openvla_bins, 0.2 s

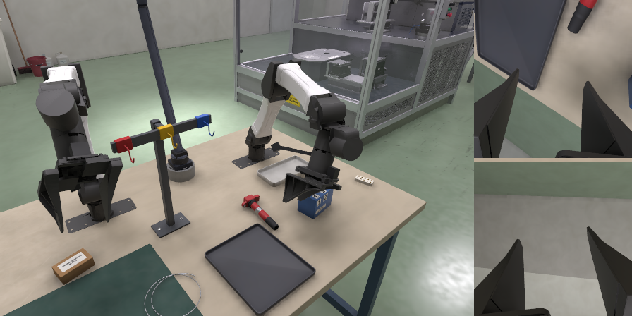R -279 115 580, 39 86 -32, 76 -11 64, 75. L 151 105 848, -26 95 16, 64 5 77, 75. Camera 1493, -1 -86 -51

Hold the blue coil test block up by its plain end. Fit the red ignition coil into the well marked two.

168 113 110 107 79 128 255 165 107 112 105 95 122 254
